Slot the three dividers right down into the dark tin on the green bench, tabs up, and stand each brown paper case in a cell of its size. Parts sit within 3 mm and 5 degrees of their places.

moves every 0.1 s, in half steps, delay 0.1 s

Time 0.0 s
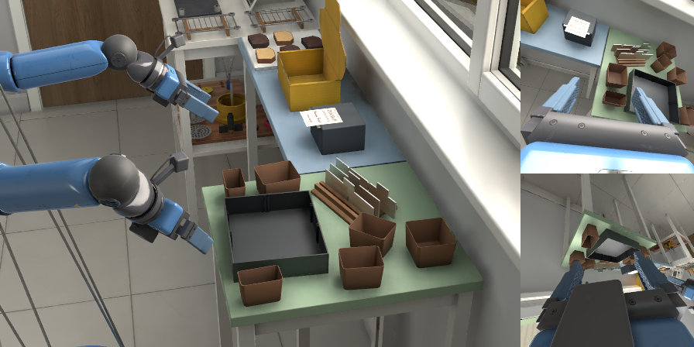C532 R461705528535581547421498562094e367672530 L468704640577563508520488403094e343668627

hold
B503498505
B510494517
B519489532
B527485546
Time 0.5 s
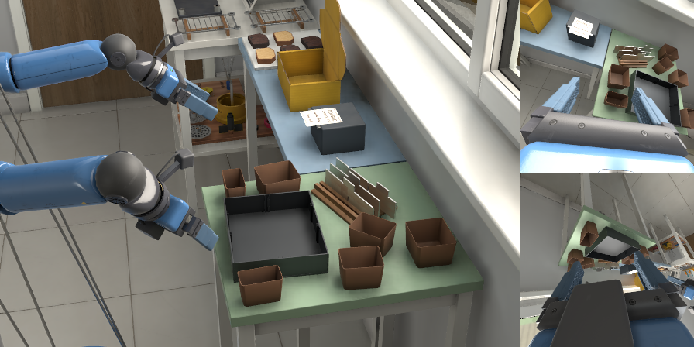C532 R464705531534581548419499559094e370672529 L468704643577563511524488404094e344668625

B533481556
B537480561
B537480562
B534482558
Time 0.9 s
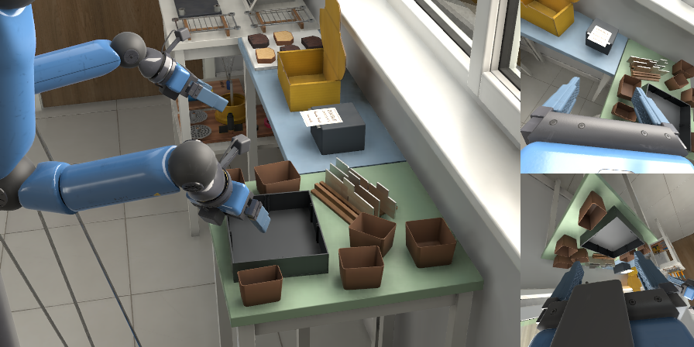C532 R484705540526581553411498546094e392672525 L471704652574563522538488408094e351668616

B528484549
B521488537
B512493522
hold
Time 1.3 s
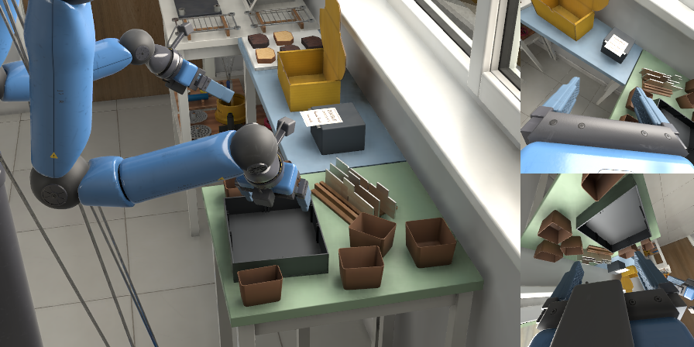C532 R502706554517581556405498532094e413672524 L472704662570563533551488415094e358668608

hold
hold
hold
hold
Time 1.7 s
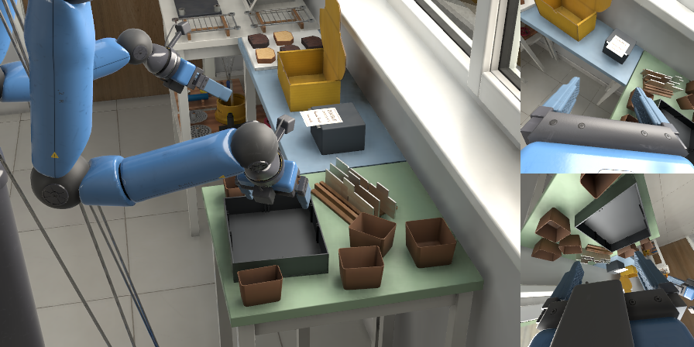C532 R502705555517581556405498531094e414672524 L471704663570563534552488416094e359668607

hold
hold
hold
hold
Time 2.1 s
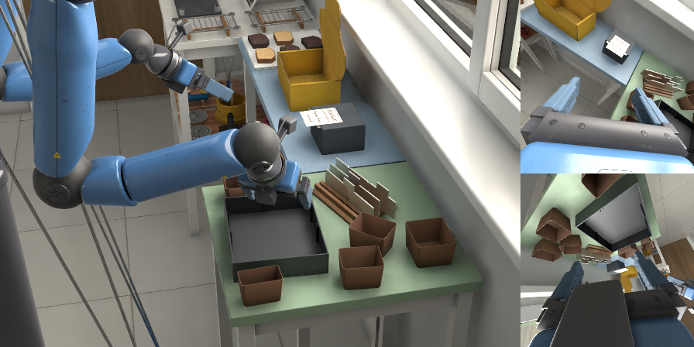C532 R503706555517581556405498531094e414672524 L472704663569563534552488416094e359668607

hold
R512506514496492500460 L494498512494496508500
R528514530492480502500 L492496522488490518500
R536518538486462504500 L490496526486488524500
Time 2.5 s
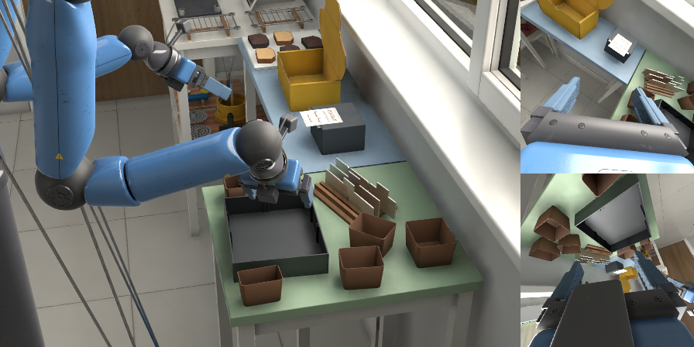C532 R503706556516581556404499529094e416672524 L470704664568565534554488417094e360668607

R539520541478448504500 L490496528484486526500
R539520541476440500500 L488496528482486526500
R538520538476438498500 L486496526482486526500
R538520538474440494500 L484494526482486526500
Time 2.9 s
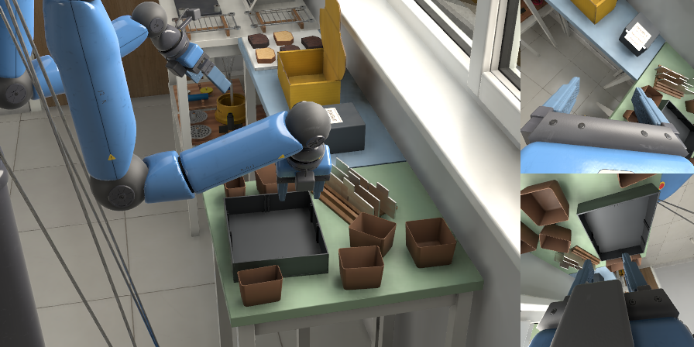C532 R512710565496589545400499493054e437674524 L468703669551580531564489424094e371671611

R540518539476440492500 L484492524480486526500
R542518539478438490500 L484492524482486522500
R546518539478440486500 L488492522486490518500
R548518539480440482500 L494496512492494510500
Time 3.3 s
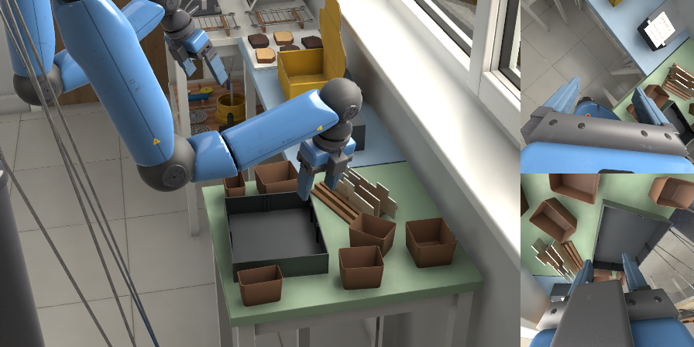C532 R522716575484597520417498444054e456671532 L464701676531593522574491434094e383674618

R548518539484438482500
R548518539486438480500
R547516541488440476500
R549516543490440476500
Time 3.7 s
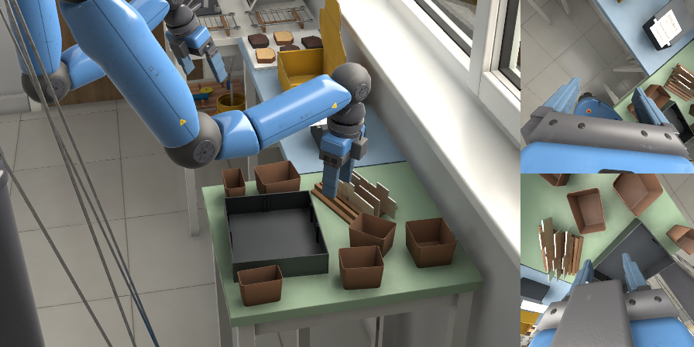C532 R533720583494600502452499412054e466666542 L464701677528594520576492435094e387674621

R551518545492440476500
R551518547496438474500
R551516547500438474500
R551516547502440474500
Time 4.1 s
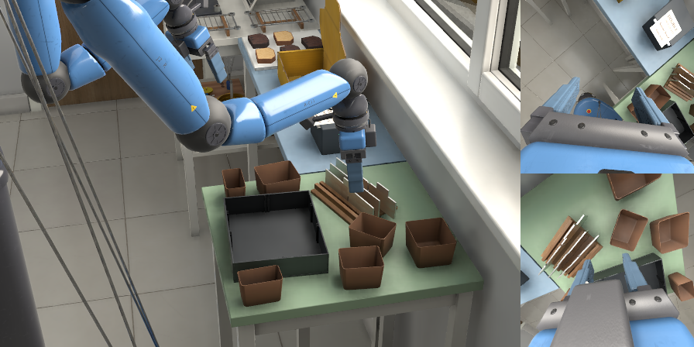C532 R544724594512599499497499400054e470662549 L464701677528594520576492435094e387674621

R551518549506440474500
R547522551508442476500
R547524551510448478500
R537528540508466486500
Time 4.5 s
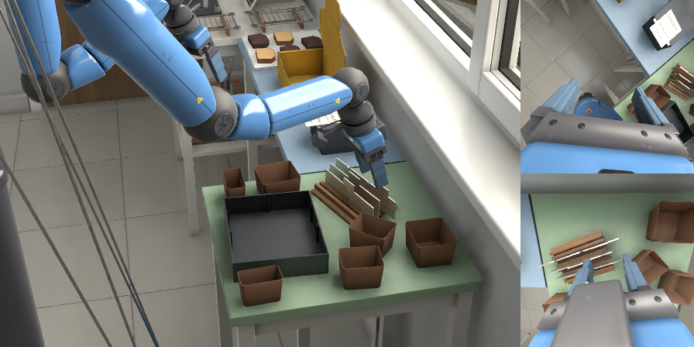C532 R555728604528595512540499408054e473659552 L464701676528594520575492435094e387674621

R526528526504486494500
R514518512
hold
hold
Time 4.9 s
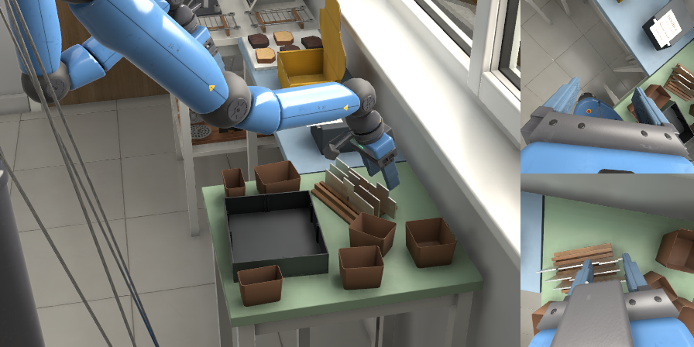C532 R560733610531594517550499414054e479655556 L464701677528594520575492435094e387674621

L498498500
hold
hold
R500516500
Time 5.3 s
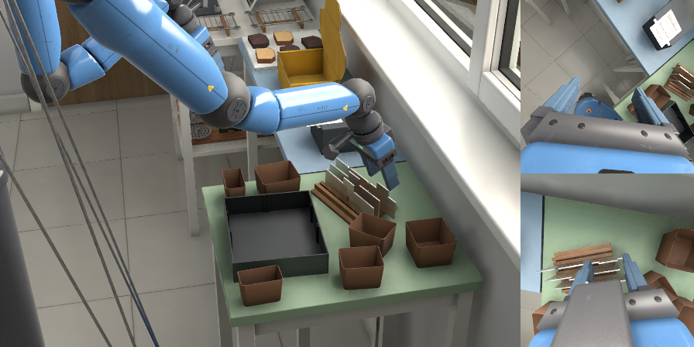C532 R560733609531593518550500413054e479655556 L464701676528594520575492435094e387674621

R498530500 L500500500
R498534500
R500528500
R500516500
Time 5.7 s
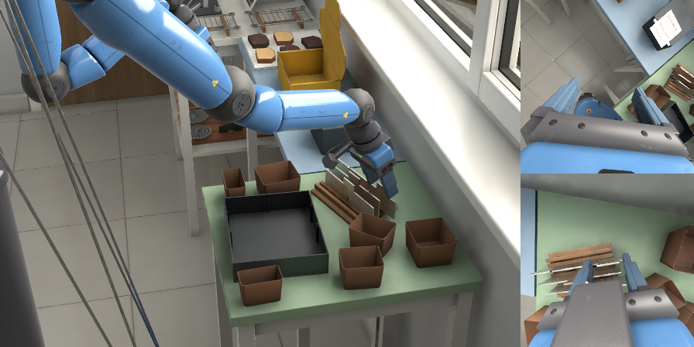C532 R560739609531594517550500413054e481653557 L464701677528594520575492435094e387674621

hold
hold
hold
R498500500502500502460
R500500500502500502460
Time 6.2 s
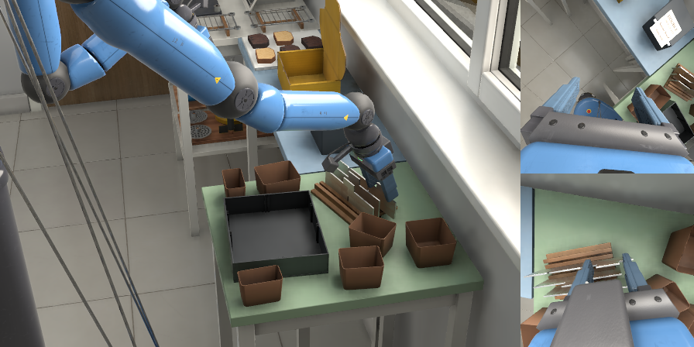C532 R560741609531593518550500413054e482651558 L464701677528594520575492435094e387674621

R500498500500500500460
hold
R498500500500500500460
R500500500500500500460
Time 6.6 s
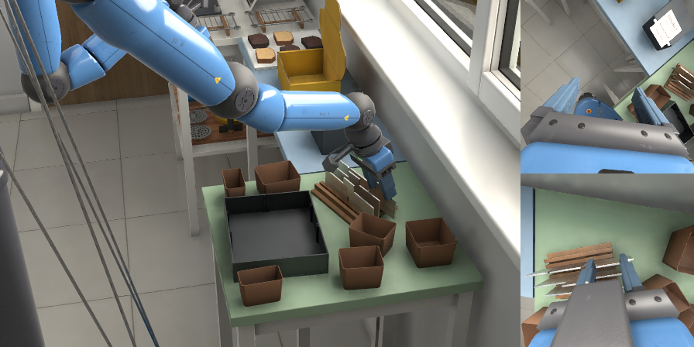C532 R560741609530594518550501413044e482651558 L464701677528594520575492435094e387674621

R500496500
R500480500
R500460500500502500500
R498436498500506500500
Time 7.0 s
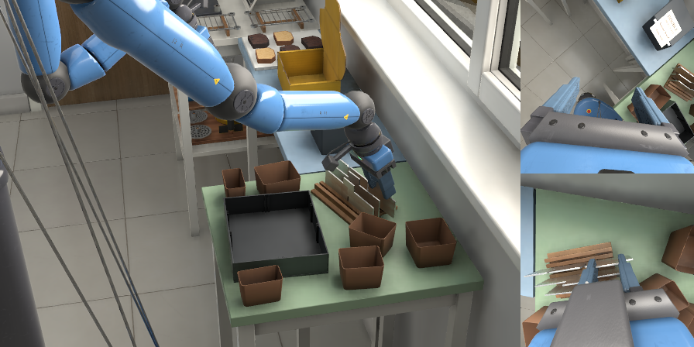C532 R560740609530594518550500413039e481652557 L464701677528594520575492435094e387674621

R490420492502510500500
R468432478502512500500
R444454461500514500500
R427478447500516500500
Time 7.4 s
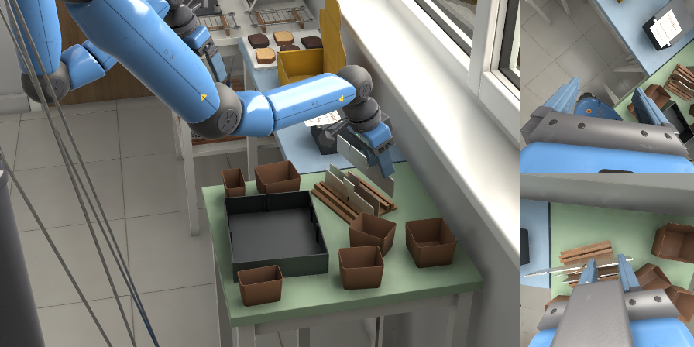C532 R557724607531593517544501410039e473660552 L464701677528594520575492435094e387674621

R415494439502516502500
R409500435502516502500
R409500433500518500500
R409502435500518500500
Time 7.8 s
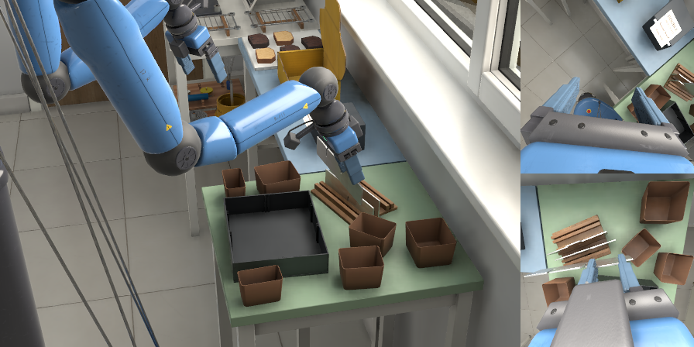C532 R539721595533593514533502406039e455670540 L464701677528594520575492435094e387674621

R407502437502518502500
R407502435502518502500
R409504435500518500500
R415510439500516500500
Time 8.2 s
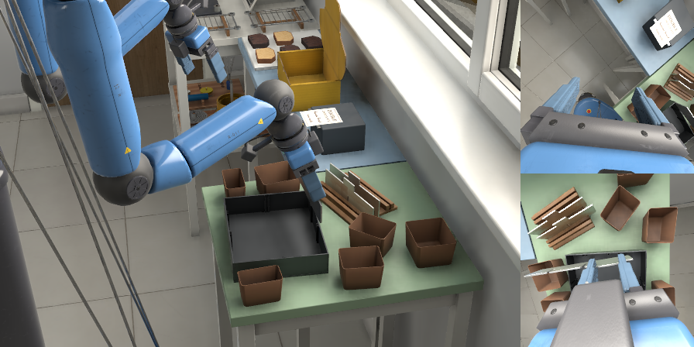C532 R519721581534594510520503402039e436674526 L464701677528594520575492435094e387674621

R425518447502512500500
R450528465502508500500
R476534484
R494524496
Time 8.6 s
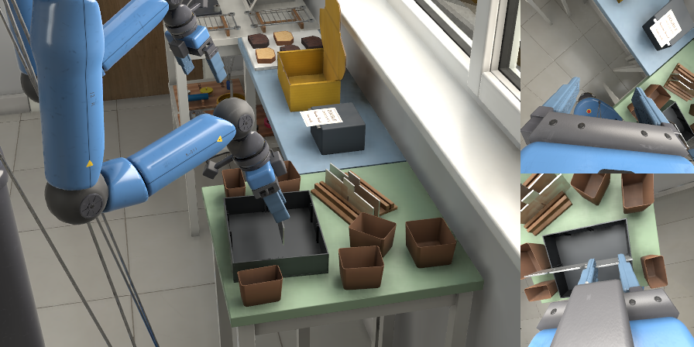C532 R503725569535593508511504401039e421673514 L464701676528594520575492435094e387674621

R500510500
hold
hold
hold
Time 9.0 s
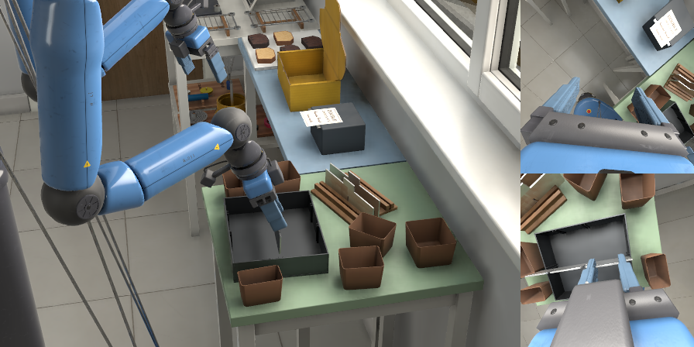C532 R502729569535593507510504401039e420672513 L464701677528594520575492435094e387674621

R498496498500500496500
R498498498500500490500
R498504498
R500508500
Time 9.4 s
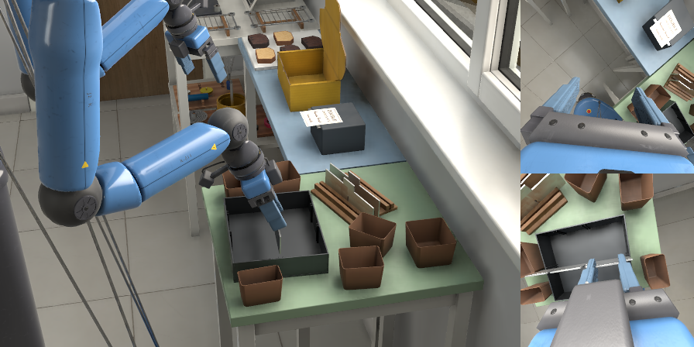C532 R502728569538592507510503401039e419672512 L464701677528594520575492435094e387674621

R500508498
R500508498
R500514500498500498500
R500520500494500498500
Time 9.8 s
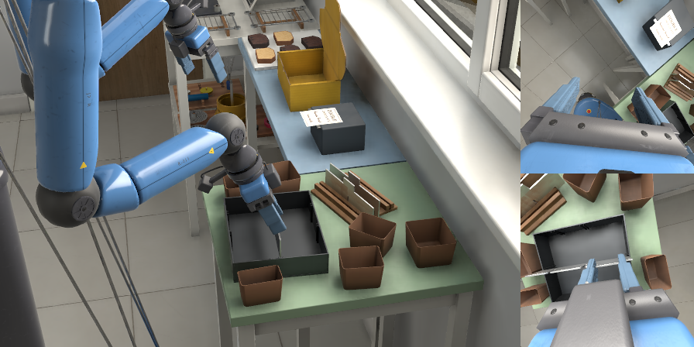C532 R502730568539592507511503401039e419672512 L464701677528594520575492435094e387674621

R498532502
R498540502
R500536502
R500526500
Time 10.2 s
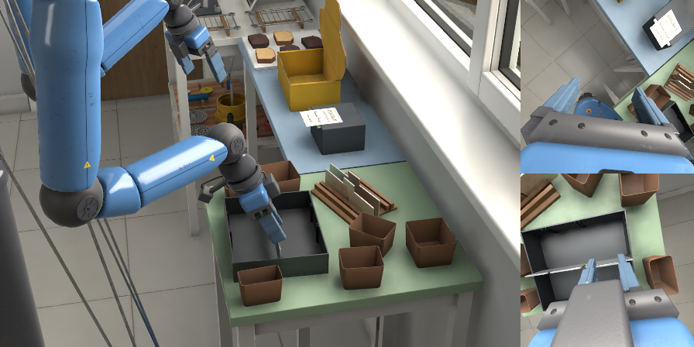C532 R502737569540591504511500401039e420672512 L464701677528594520575492435094e387674621

hold
R498502498
hold
R500500500
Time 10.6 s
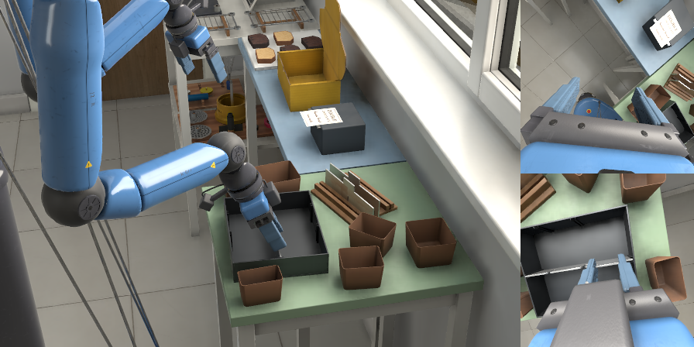C532 R502741569540592505511500401039e420672512 L464701677528594520575492435094e387674621

R500500500500500500515
hold
hold
hold
R500496500
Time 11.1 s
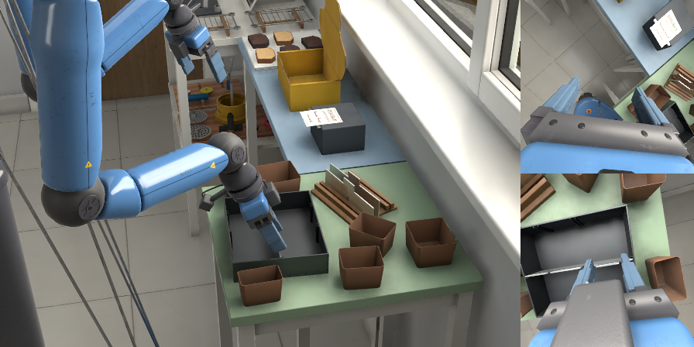C532 R502741569540592505511500401054e421672512 L464701677528594520575492435094e387674621

R500482500
R502470502
R508466510500498502500
R520468524500496502500
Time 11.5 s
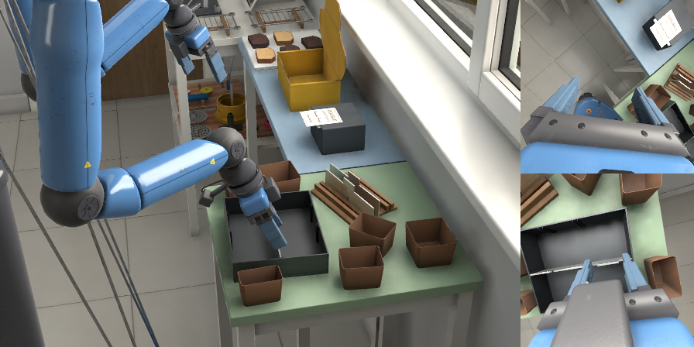C532 R502737569540591505511500401054e420672512 L464701677528594520575492435094e387674621

R539478545498490502500
R557486565498484502500
R565494573500480502500
R565498577500480502500
